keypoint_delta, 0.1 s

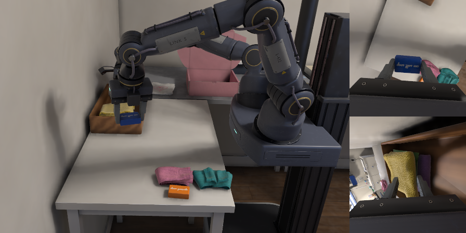R -218 516 1251, 1 66 -75, -1 75 66, 44. L -117 400 842, -9 96 26, 94 0 33, 59. Base. Camera 1371, 1 42 91, 100 -3 0

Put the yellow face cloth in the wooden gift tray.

R502490502500517508500515524 L500500500496500498504500501
